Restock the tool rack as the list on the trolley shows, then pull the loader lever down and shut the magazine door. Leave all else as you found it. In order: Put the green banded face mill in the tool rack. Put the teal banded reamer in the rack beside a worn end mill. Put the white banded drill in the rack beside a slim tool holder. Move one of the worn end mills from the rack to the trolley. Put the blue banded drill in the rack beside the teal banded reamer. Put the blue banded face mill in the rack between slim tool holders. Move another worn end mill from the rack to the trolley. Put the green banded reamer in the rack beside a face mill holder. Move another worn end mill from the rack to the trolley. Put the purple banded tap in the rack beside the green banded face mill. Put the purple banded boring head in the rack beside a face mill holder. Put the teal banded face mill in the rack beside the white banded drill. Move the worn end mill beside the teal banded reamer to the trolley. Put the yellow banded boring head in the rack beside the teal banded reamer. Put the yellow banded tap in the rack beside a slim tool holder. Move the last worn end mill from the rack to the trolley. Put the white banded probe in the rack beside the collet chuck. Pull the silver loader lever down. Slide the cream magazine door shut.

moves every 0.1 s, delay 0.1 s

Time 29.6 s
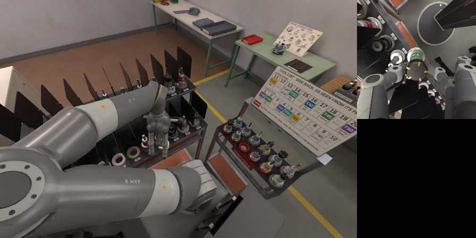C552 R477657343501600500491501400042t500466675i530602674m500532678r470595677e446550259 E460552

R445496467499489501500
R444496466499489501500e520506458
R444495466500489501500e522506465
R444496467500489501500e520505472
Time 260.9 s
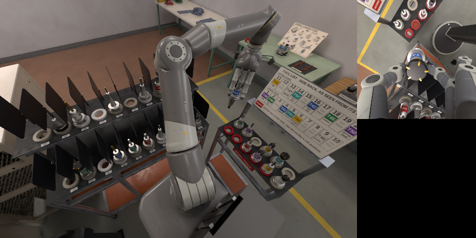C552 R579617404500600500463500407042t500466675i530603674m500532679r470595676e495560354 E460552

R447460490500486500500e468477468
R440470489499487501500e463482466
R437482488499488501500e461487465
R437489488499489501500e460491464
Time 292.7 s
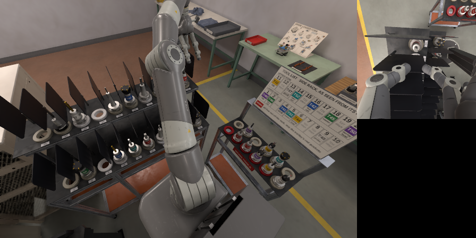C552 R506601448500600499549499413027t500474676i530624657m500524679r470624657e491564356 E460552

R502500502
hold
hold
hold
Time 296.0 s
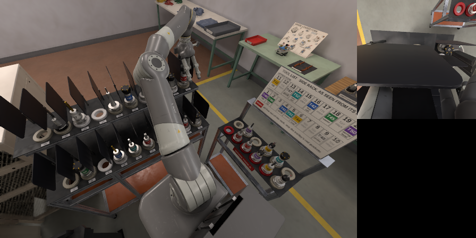C552 R509631451500600500549500413010t500482676i530622659m500515678r470621660e477573358 E460552

Rt500525487i500492506m500460477r500492506
Rt500524488i500492506r500492506
Ri500492505r500492505
Ri500492505r500492505
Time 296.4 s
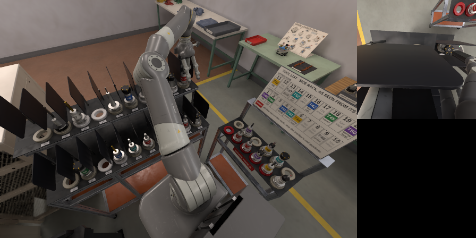C552 R509632451500600500549500413009t500483675i530613666m500515678r470612667e477573358 E460552

Ri500492505r500492505
Ri500492505r500492505
Ri500492504r500492504
Ri500491504r500493503
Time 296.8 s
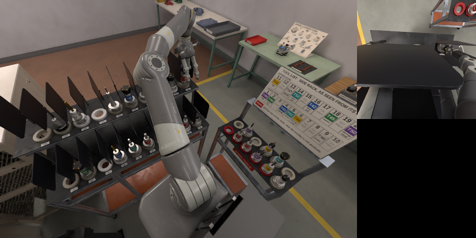C552 R509632451500600500549500413009t500483675i530603672m500515678r470602673e477573358 E460552

hold
Ri500496502r500496502
hold
hold
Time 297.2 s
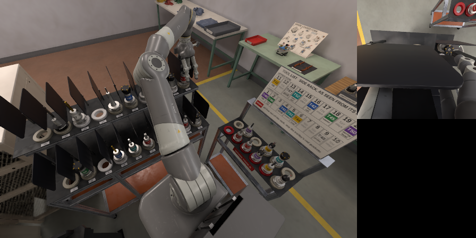C552 R509632451500600500549500413009t500483675i530596675m500515678r470596676e477573358 E460552

hold
hold
R500498500
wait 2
R500496499
R500493500
R500486500
R500476499
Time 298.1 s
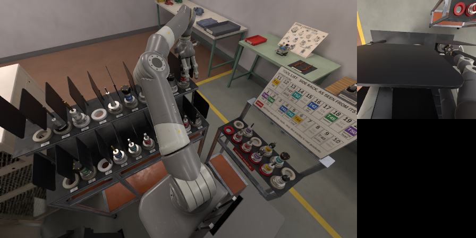C552 R509631451500600500549499413009t500483675i530595676m500515678r470594677e477573357 E460552

R500464498
R500453498
R501451498
R501456497
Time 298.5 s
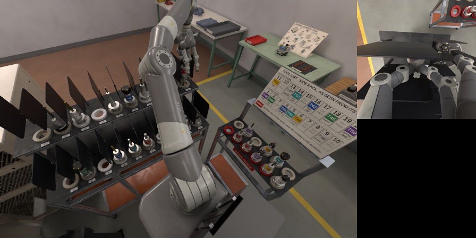C552 R509616451500600500549500413009t500483675i530595676m500515678r470594677e483568357 E460552

R502468495
R503479494
R501489495
R500494497
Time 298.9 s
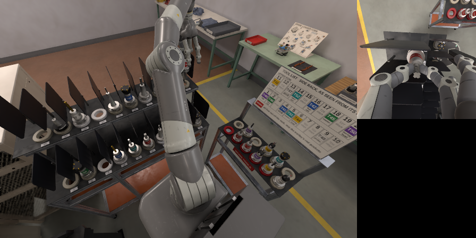C552 R510605449500600500549500413009t500483675i530595676m500515678r470594677e490565356 E460552

hold
hold
R503495492
R507494484
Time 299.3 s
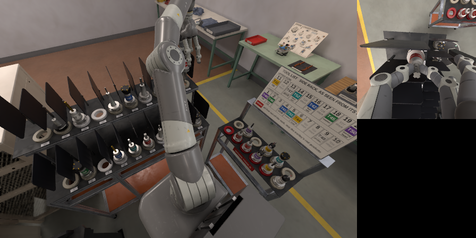C552 R510605449500600500549500413009t500483675i530595676m500515678r470594677e490564356 E460552

R512493475
R518494468e476486479
R526496462e477486477
R533497458500501500500e484485478
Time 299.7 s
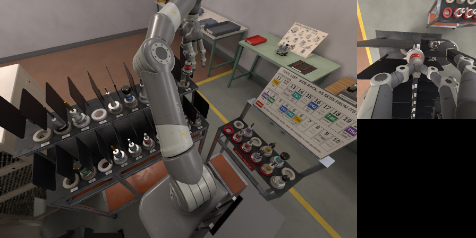C552 R516605438500600501549501413009t500483675i530595676m500515678r470594677e482559349 E460552

R544496459499506500500e495487483
R552495463499512499500e505489492
R558496471499516499500
R561498478500517499500
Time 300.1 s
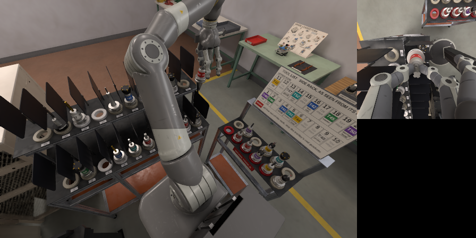C552 R536605422500600500538501408009t500483675i530595676m500515678r470594677e478553343 E460552

R561503481500518500500
R560509481500519500500
R557518482500520499500
R552528484500521499500
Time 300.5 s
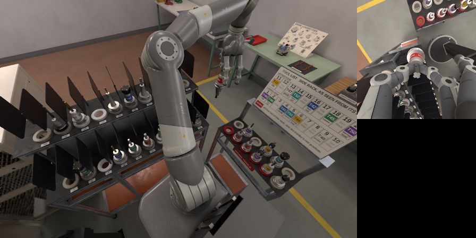C552 R562609413499600500511501401009t500483675i530595676m500515678r470594677e488554347 E460552

R543539488500522499500e514523523
R535547491500522499500e509527524
R527553494500522499500e508528522
R523556496500521499500e508529521
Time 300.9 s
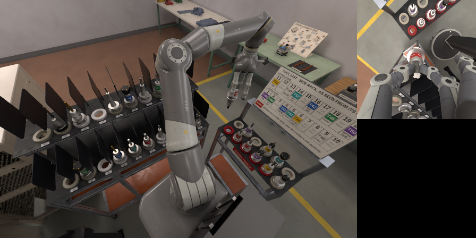C552 R581629408499600500478500402009t500483675i530595676m500515678r470594677e495563356 E460552

R522557499500519499500
R521557502500518499500
R521557505501518499500
R521557507501518499500
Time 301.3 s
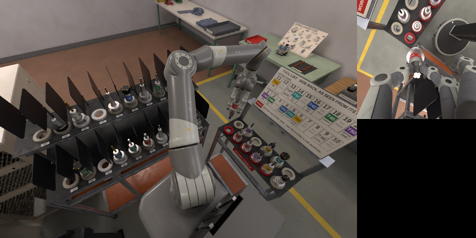C552 R591656408499600499451499413009t500483675i530595676m500515678r470594677e501576366 E460552

R520556508501517499500
R520555510501516499500e520538514
R518551509500515499500
R514547508500514499500
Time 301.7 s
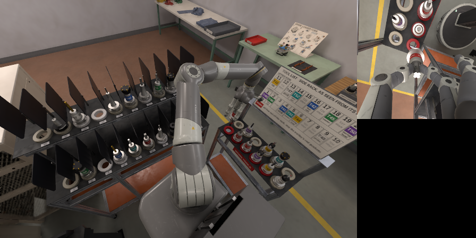C552 R600682412500600499430499428009t500483675i530595676m500515678r470594677e510591372 E460552

R508540506501509500500
R504535503502504500500
R501533501501501499500
R499533500
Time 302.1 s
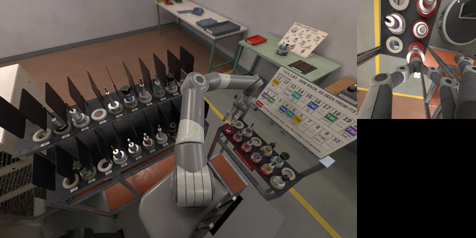C552 R604701414499600500422499437009t500483675i530595676m500515678r470594677e517604375 E460552

R498532500
R499528500
R499521500
R500514500
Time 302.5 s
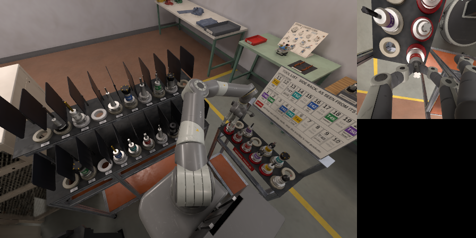C552 R604716414500600499423499437009t500483675i530595676m500515678r470594677e519613376 E460552

R499509499
R499510499t500519491m500469484
Rt500507498m500489496
Rt500499500m500501500
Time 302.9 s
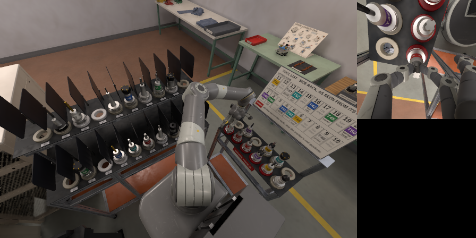C552 R604722415500600500423500437009t500483675i530595676m500515678r470594677e520617376 E460552

Rt500498500m500502500
Rt500497500m500503500
Rt500497500m500504500
Rt500492500i500514493m500508500r500515492
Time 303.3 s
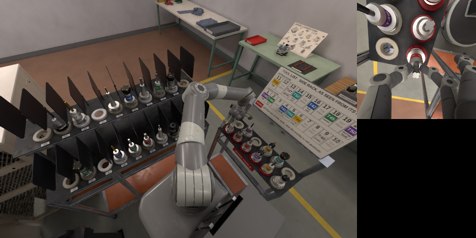C552 R604722414500600500423500437016t500479676i530595676m500518679r470594677e520617376 E460552

Rt500491499i500517491r500520489
Rt500495500i500520488m500504500r500524485
R500500500t500499500i500517488r500516489
Ri500513490r500511491
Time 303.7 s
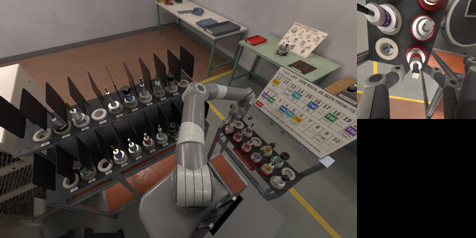C552 R604722414500600500423500437030t500472676i530613666m500525679r470616664e520617376 E460552

R500500500r500506495
Rt500501500i500504496
Rr500504496
Rr500502498
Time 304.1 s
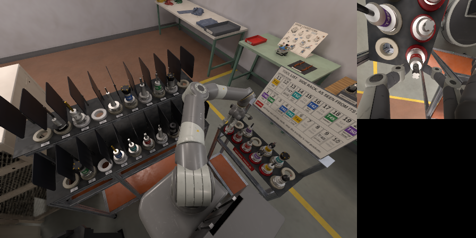C552 R604722414500600500423500437028t500473676i530623658m500525679r470623659e520617376 E460552

R500495500e498499500
R500487500i500501500r500503497e497494500
R501474500e498487500
R503460499
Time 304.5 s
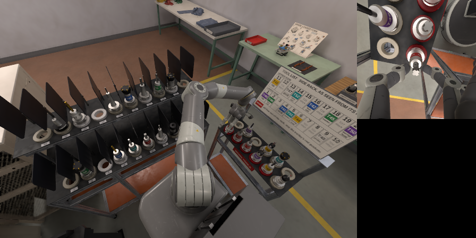C552 R604718414500600500423500437028t500473676i530625656m500525679r470622659e519616376 E460552

R508459498500503500500
R513468497500508500500
R518480496500516501500
R519487496500525501500
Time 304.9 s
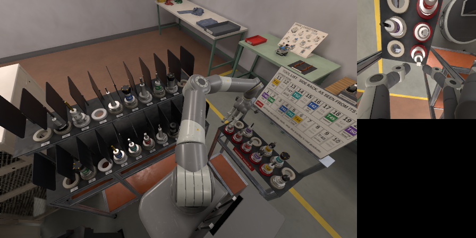C552 R608702414500600500417501444028t500473676i530625657m500525679r470622659e520607376 E460552

R521493496500531500500t500501500m500499499
R524497496500533500500
R527500495500533500500
R529502494500533500500
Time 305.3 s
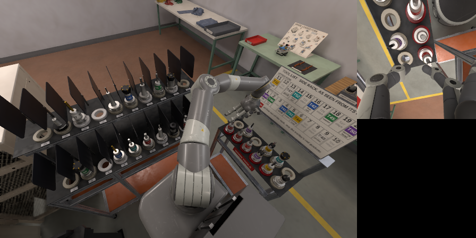C552 R618700412500600500401500488026t500474676i530625657m500524678r470622659e529605374 E460552

R529502494500533500500t500502500m500498500r500502498
R529502494500533500500t500505499i500497502m500493498r500500499
R528502494500531500500t500502500i500499500m500498500r500502498
R526502495500529500500t500499500i500501499m500501500r500505496
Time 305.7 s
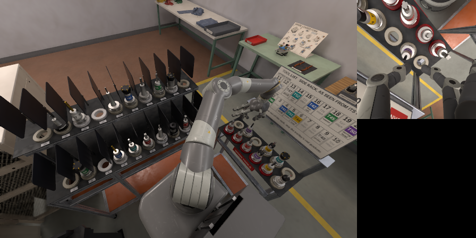C552 R631701409500600500407500537020t500476675i530623659m500520677r470620661e542607371 E460552

R520502496501523499500t500499500m500503501r500505496
R513501497501516499500r500505496
R507500499500509500500
hold
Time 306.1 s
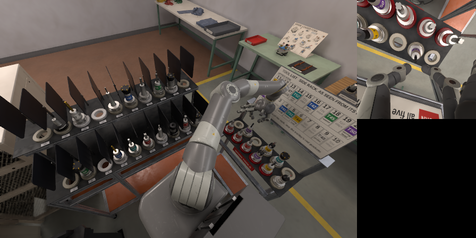C552 R639701408500600500423500564023t500476675i530625657m500522678r470624658e551610368 E460552

hold
hold
hold
R500509499
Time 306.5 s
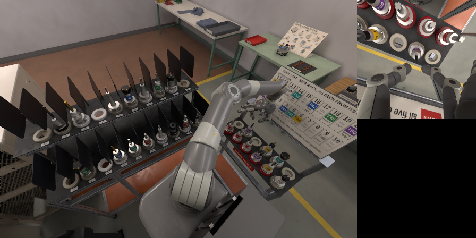C552 R639701408500600500424500565023t500476675i530625657m500522678r470625657e552610367 E460552

R501520500
R500533500
R500540500e502527500
R500537500
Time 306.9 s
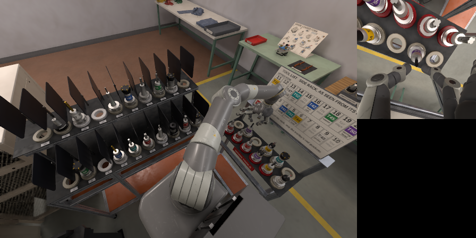C552 R639712408499600500424500565023t500476675i530625657m500522678r470625657e553615367 E460552

R500525500
R500512500
hold
hold
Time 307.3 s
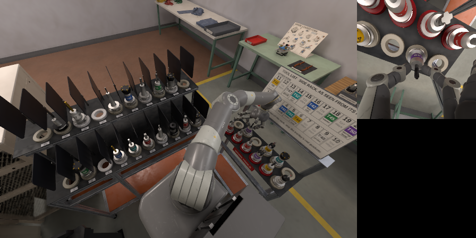C552 R639722408500600500424500565023t500476675i530625657m500522678r470625657e555623366 E460552

Rt500503500m500497500
Rt500504500m500496500
hold
Rt500504500m500496500
Rt500504500m500496500
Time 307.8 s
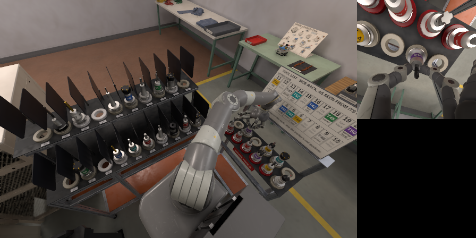C552 R639722408500600500424500565017t500479675i530625657m500519678r470625657e555623366 E460552

Rt500504500m500496500
Rt500504500m500496500
Rt500504500m500496500
Rt500504500m500501500
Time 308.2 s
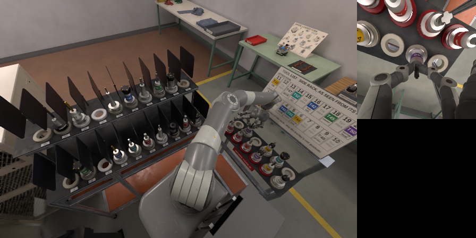C552 R639722408500600500424500565009t500483675i530625657m500515678r470625657e555623366 E460552

Rt500503499i500499501m500494498r500499501
Rt500512494i500495504m500479490r500495505
Rt500521489i500493506m500466481r500493506
Rt500523488i500493506m500463478r500492506
Rt500523488i500492506r500490507
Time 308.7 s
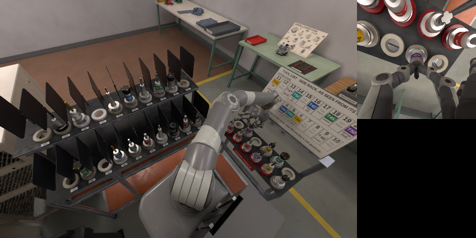C552 R639722408500600500424500565003t500486675i530620661m500512677r470619662e555623366 E460552

Ri500492506m500464479r500494505
Ri500492506r500497502
Ri500492505
Ri500492505r500499500
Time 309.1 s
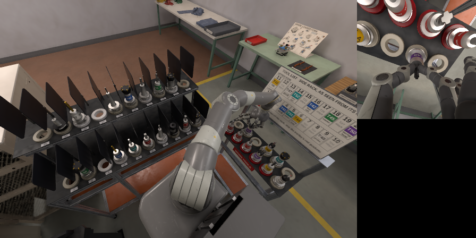C552 R639722408500600500424500565003t500486675i530611668m500512677r470609670e555623366 E460552

Ri500493504r500497502
Ri500492504r500495503
Rr500494503
Ri500494503r500497502
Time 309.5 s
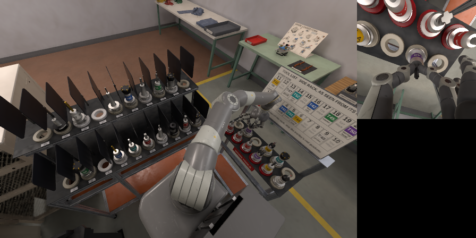C552 R639722408500600500424500565003t500486675i530601673m500512677r470605672e555623366 E460552

Ri500494503r500497501
Rr500497501
Rr500498501
Rr500496502
